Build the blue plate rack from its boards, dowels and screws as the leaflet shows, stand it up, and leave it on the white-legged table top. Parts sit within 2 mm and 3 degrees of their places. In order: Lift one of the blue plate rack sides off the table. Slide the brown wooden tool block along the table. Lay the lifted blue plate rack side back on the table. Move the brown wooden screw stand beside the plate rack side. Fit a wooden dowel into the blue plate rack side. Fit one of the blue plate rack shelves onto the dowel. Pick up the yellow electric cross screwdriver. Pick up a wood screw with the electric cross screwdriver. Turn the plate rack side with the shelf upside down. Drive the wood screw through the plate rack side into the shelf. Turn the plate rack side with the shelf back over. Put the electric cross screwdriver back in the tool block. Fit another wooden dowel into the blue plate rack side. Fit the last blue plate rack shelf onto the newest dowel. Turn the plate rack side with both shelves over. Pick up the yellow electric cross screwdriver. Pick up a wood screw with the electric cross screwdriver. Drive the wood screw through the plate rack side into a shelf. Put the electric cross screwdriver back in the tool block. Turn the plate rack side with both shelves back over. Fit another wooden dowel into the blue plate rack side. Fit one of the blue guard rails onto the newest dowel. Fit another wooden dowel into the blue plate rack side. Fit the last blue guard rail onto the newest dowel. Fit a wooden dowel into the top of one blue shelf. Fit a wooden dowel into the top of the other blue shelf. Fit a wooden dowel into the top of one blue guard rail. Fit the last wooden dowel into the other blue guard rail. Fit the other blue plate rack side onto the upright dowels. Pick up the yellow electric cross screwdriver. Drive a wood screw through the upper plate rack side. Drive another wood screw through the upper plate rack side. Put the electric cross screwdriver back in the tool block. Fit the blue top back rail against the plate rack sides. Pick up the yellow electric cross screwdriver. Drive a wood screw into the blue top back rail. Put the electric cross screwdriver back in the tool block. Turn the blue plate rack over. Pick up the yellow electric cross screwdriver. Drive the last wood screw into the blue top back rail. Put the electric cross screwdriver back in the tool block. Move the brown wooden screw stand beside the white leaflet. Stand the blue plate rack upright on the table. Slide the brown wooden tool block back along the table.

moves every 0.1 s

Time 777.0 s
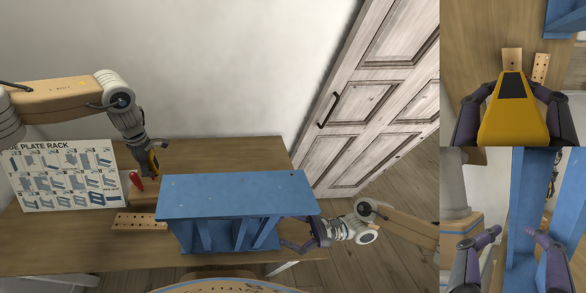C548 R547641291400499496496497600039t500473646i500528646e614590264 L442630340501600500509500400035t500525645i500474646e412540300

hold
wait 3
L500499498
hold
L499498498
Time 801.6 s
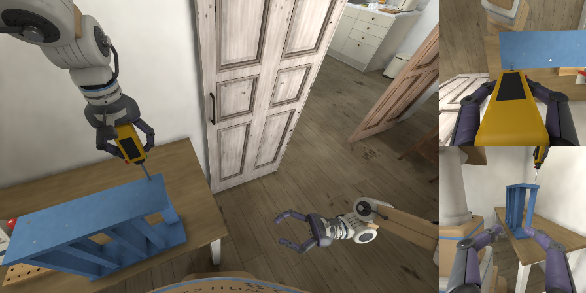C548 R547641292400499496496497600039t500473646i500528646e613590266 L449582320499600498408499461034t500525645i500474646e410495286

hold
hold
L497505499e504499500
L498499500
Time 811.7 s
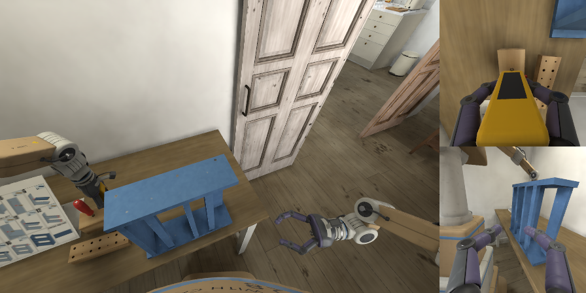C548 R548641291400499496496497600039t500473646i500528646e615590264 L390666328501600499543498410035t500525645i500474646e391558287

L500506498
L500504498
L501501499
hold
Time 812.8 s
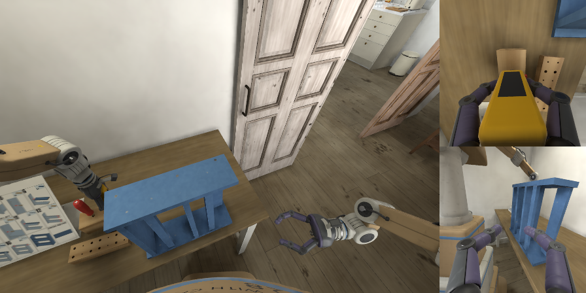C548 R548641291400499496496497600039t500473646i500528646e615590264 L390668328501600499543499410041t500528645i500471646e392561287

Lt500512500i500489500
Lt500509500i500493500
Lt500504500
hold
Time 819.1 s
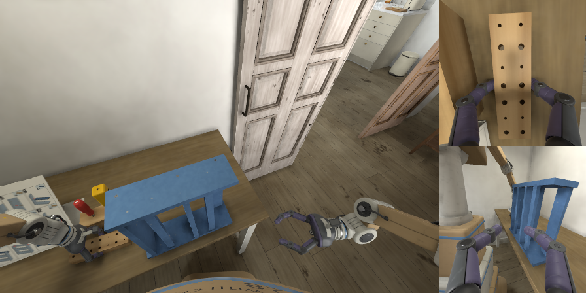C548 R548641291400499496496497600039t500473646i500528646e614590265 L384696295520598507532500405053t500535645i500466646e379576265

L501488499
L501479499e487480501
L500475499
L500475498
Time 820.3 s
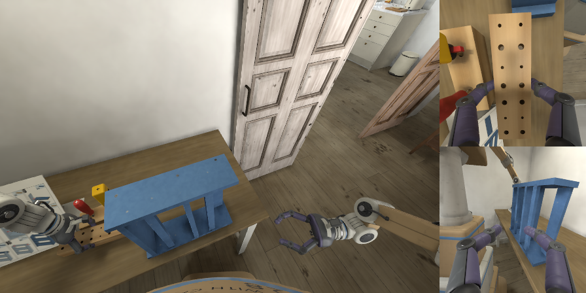C548 R548641291400499496496497600039t500473646i500528646e615590264 L386673299519598507533500405053t500535645i500466646e369558261

L508441516e491467498
L508441516
L509441516
L509440517
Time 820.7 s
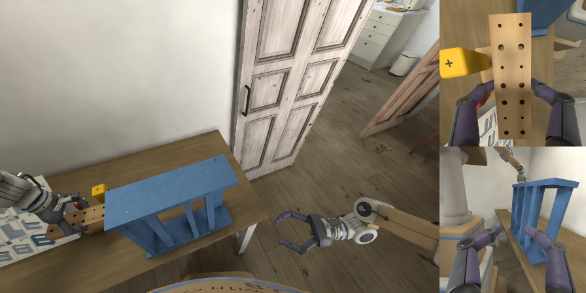C548 R548641291400499496496497600039t500473646i500528646e614590265 L389649306519598507532501405053t500535645i500466646e365545259

L509441518
L509442518
L511442520
L511444520e510477517
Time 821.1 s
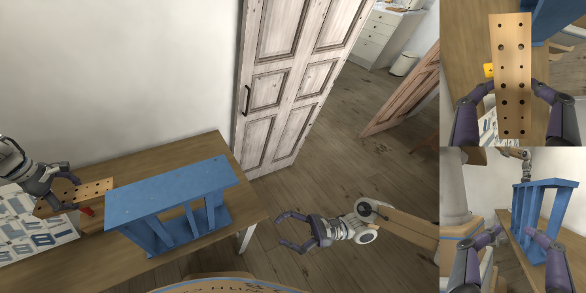C548 R548641291400499496496497600039t500473646i500528646e615590265 L392624314519598507532501405053t500535645i500466646e365537260

L511443522e512475520
L513443524500500499500e516469522
L515447528e523462526
L515452532e530462530
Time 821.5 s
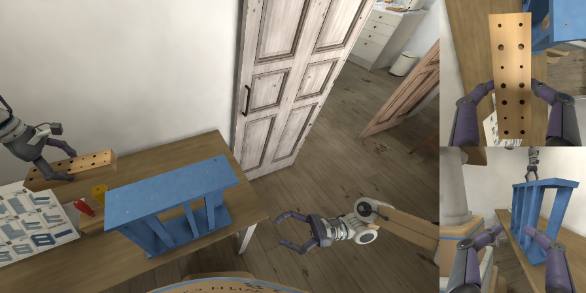C548 R548641291400499496496497600039t500473646i500528646e615590264 L397602325520598507532500405053t500535645i500466646e371524268

L516467533e533472532
L515485530e530486529
L509494518
L503497505
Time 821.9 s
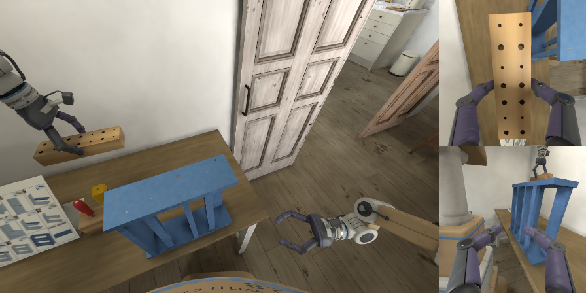C548 R547641291400499496496497600039t500473646i500528646e614590264 L403593337520598507532500405053t500535645i500466646e382516278

hold
hold
hold
hold
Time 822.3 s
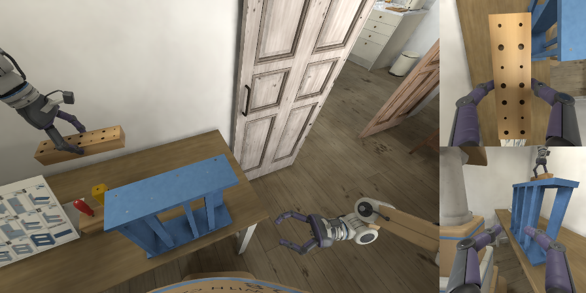C548 R548641291400499496496497600039t500473646i500528646e615590264 L403593337520598507532500405053t500535645i500466646e382516278

hold
L501498498
hold
hold
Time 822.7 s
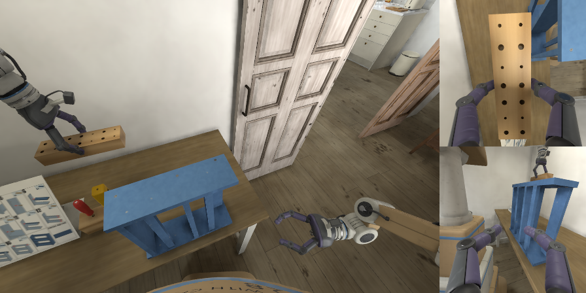C548 R548641291400499496496497600039t500473646i500528646e615590264 L403593337520598507532500405053t500535645i500466646e382516278

hold
L500498498 B500502497
B499506487
B497511473
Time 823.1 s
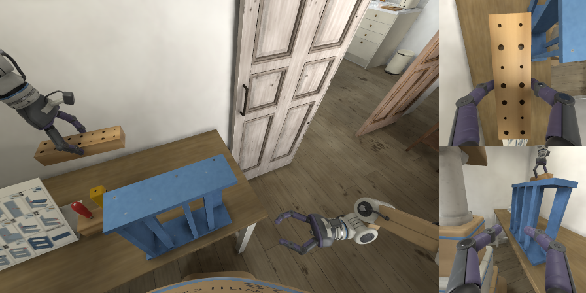C548 R547641291400499496496497600039t500473646i500528646e614590265 L402593337520598507532500405053t500535645i500466646e381516277

B496517458
B496522446
B496526437
B495528432
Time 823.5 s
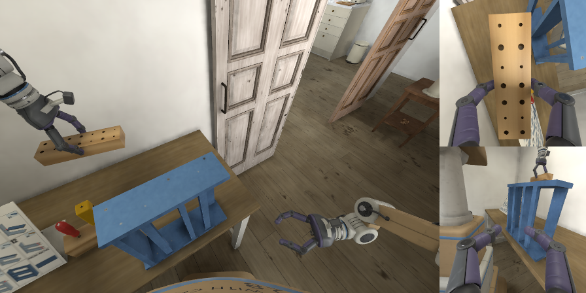C548 R548641291400499496496497600039t500473646i500528646e615590268 L403593337520598507532500405053t500535645i500466646e382516276

B495530427
B495530426
B495528429
B495526437
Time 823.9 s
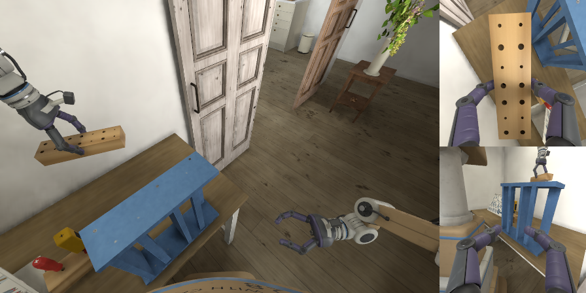C548 R548641291400499496496497600039t500473646i500528646e615590267 L403593337520598507532500405053t500535645i500466646e383516276

B496522447
B496517457
B497512470
B499506485
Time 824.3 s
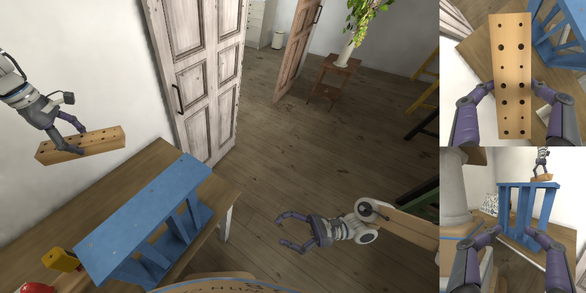C548 R548641291400499496496497600039t500473646i500528646e615590265 L403593337520598507532500405053t500535645i500466646e383516278

hold
hold
hold
hold
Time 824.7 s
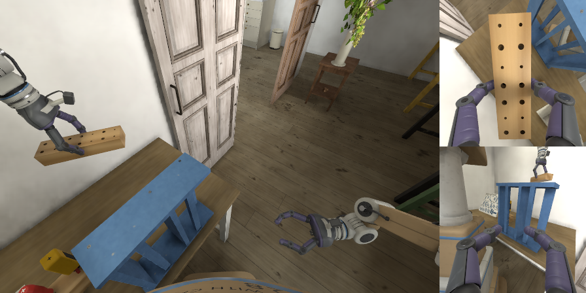C548 R547641291400499496496497600039t500473646i500528646e614590264 L403593337520598507532500405053t500535645i500466646e382516278

hold
hold
hold
hold
R500500499 L501500498
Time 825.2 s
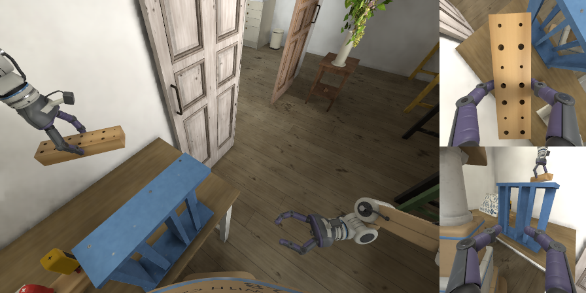C548 R548641291400499496496497600039t500473646i500528646e615590264 L403593337520598507532500405053t500535645i500466646e382516278

R500505498e499506502 L501504498e501514504
R500511498e500513501 L500510498e500525505
R500517499e499519502 L500516498e501529505
R500521499e497521504 L501520499e501531505
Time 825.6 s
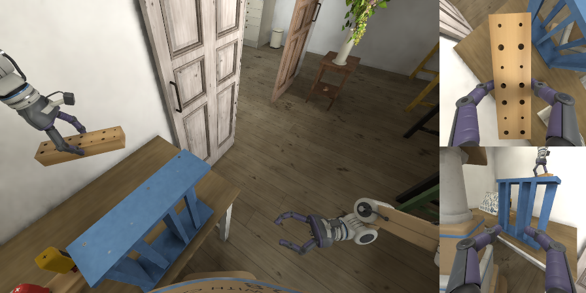C548 R548642291400499496496497600039t500473646i500528646e614588264 L403594337520598507532500405053t500535645i500466646e381519279

R500524499e495522506 L501523498e501532505
R500524499e496521505 L500523498e501528504
R500521499e497521503 L500520498e502523503
R500518499e499520502 L501517498e503520503
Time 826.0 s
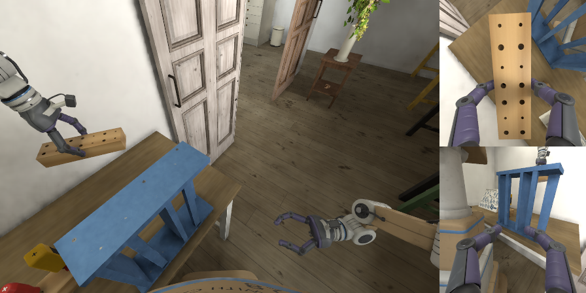C548 R548643291400499496496497600039t500473646i500528646e613590265 L403595337520598507532500405053t500535645i500466646e381523279

R500517498e500520501 L501517498e503519503
R501518498e499519501 L501517498e503519503
R501518498e499520502 L501517498e503519503
R500518499e499520502 L500517498e502520502
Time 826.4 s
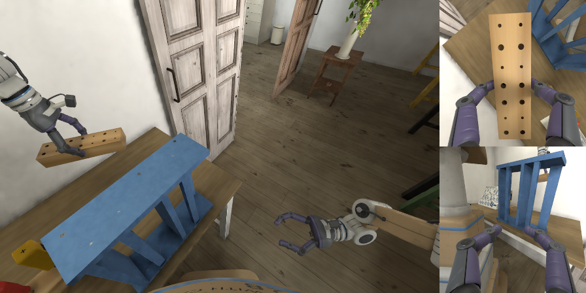C548 R548643291400499496496497600039t500473646i500528646e613589265 L403595337520598507532500405053t500535645i500466646e381522279

R500519499e499520502 L500517499e502520503
R500519499e499520502 L501518498e503520503
R500518499e500520501 L501517498e503519503
R500518499e500520501 L501517498e502519502
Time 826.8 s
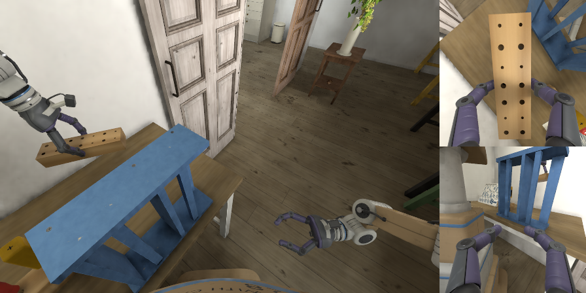C548 R548643291400499496496497600039t500473646i500528646e613589265 L403595337520598507532500405053t500535645i500466646e380522279

R500519498e499521501 L501518498e502520502
R500519498e499521501 L500518499e502520503
R500518499e500521501 L500517499e503520503
R500514499e503520498 L501513498e503518502
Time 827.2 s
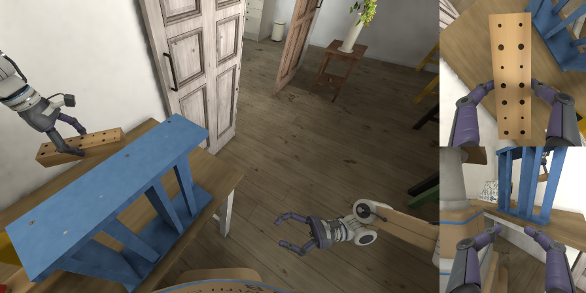C548 R548642290400499496496497600039t500473646i500528646e614589265 L403594337520598507532500405053t500535645i500466646e381522279

R500508499e504514497 L501507498e503513502
L500502498
hold
hold
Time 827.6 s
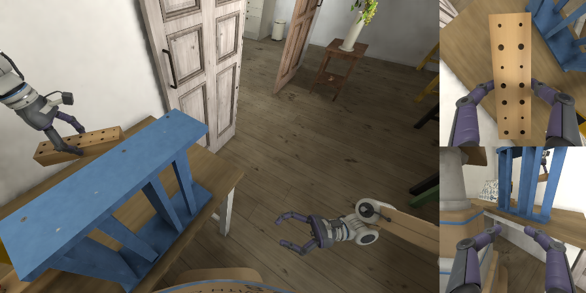C548 R548641290400499496496497600039t500473646i500528646e615590263 L403593337520598507532500405053t500535645i500466646e380522279

hold
hold
L488505490500497500500e492500491
L474512481500494501500e483501481
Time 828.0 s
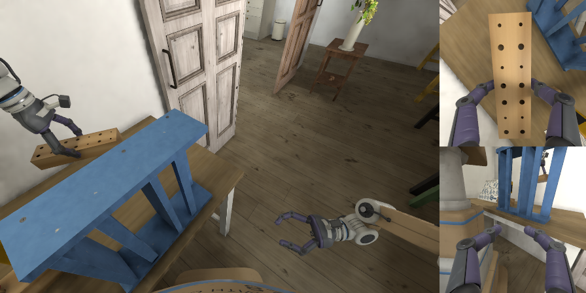C548 R547641290400499496496497600039t500473646i500528646e615589263 L399595334520598507535500406053t500535645i500466646e379522277

R500499498 L461518474500491501500e478501473
L455522470500490500500e477505470
L453524468500490500500
L453524469500489500500
